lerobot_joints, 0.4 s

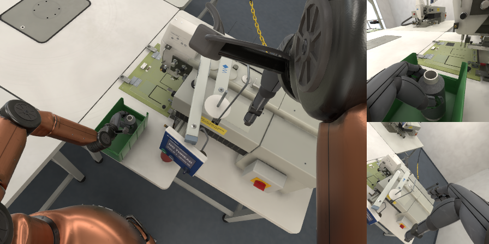R joints -16 1 18 80 -36 77 29, 411 -124 866, 0 0 -100, 100 0 0, 81, tips 13 -10 103, 18 89 104, 3 90 105, -11 90 102. L joints 49 98 24 80 -18 -49 8, 544 224 97, 53 -44 -72, -65 -76 -1, 45, tips 12 -12 105, 17 -69 105, 3 -70 105, -11 -67 102. Torso joints 526. Camera 188 -84 1121, 43 9 -90, 49 -86 15
{"right_j1.pos": -16.4, "right_j2.pos": 1.2, "right_j3.pos": 18.1, "right_j4.pos": 80.3, "right_j5.pos": -35.9, "right_j6.pos": 76.9, "right_j7.pos": 29.1, "right_grip.pos": 100, "right_thumb_x.pos": 12.5, "right_thumb_y.pos": -10.3, "right_thumb_z.pos": 103.3, "right_index_x.pos": 17.8, "right_index_y.pos": 89.0, "right_index_z.pos": 104.3, "right_middle_x.pos": 3.3, "right_middle_y.pos": 89.6, "right_middle_z.pos": 105.3, "right_ring_x.pos": -10.6, "right_ring_y.pos": 89.9, "right_ring_z.pos": 102.2, "left_j1.pos": 49.3, "left_j2.pos": 97.9, "left_j3.pos": 24.3, "left_j4.pos": 80.1, "left_j5.pos": -17.8, "left_j6.pos": -48.5, "left_j7.pos": 8.1, "left_grip.pos": 56, "left_thumb_x.pos": 12.1, "left_thumb_y.pos": -11.8, "left_thumb_z.pos": 104.5, "left_index_x.pos": 17.4, "left_index_y.pos": -69.4, "left_index_z.pos": 105.3, "left_middle_x.pos": 3.3, "left_middle_y.pos": -70.4, "left_middle_z.pos": 105.3, "left_ring_x.pos": -10.6, "left_ring_y.pos": -67.3, "left_ring_z.pos": 102.2, "t1.pos": 525.5}

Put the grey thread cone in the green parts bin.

{"right_j1.pos": -16.4, "right_j2.pos": 1.4, "right_j3.pos": 18.1, "right_j4.pos": 80.1, "right_j5.pos": -36.0, "right_j6.pos": 76.9, "right_j7.pos": 29.1, "right_grip.pos": 100, "right_thumb_x.pos": 12.5, "right_thumb_y.pos": -10.3, "right_thumb_z.pos": 103.3, "right_index_x.pos": 17.8, "right_index_y.pos": 89.0, "right_index_z.pos": 104.3, "right_middle_x.pos": 3.3, "right_middle_y.pos": 89.6, "right_middle_z.pos": 105.3, "right_ring_x.pos": -10.6, "right_ring_y.pos": 89.9, "right_ring_z.pos": 102.2, "left_j1.pos": 49.1, "left_j2.pos": 99.8, "left_j3.pos": 24.1, "left_j4.pos": 76.9, "left_j5.pos": -18.9, "left_j6.pos": -47.4, "left_j7.pos": 9.0, "left_grip.pos": 40, "left_thumb_x.pos": 12.1, "left_thumb_y.pos": -14.7, "left_thumb_z.pos": 104.5, "left_index_x.pos": 17.4, "left_index_y.pos": -68.0, "left_index_z.pos": 105.3, "left_middle_x.pos": 3.3, "left_middle_y.pos": -69.8, "left_middle_z.pos": 105.2, "left_ring_x.pos": -10.5, "left_ring_y.pos": -67.2, "left_ring_z.pos": 102.2, "t1.pos": 525.4}
